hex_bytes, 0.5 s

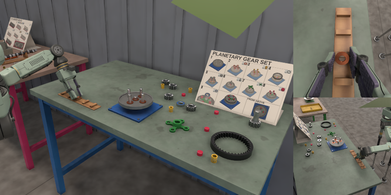R -369 566 1196, 44 84 -33, -60 0 -80, 33. Base. Camera 600, 0 44 90, 100 -1 0

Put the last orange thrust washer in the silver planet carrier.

87D7EE76B7F47CF7FCCA4800800800
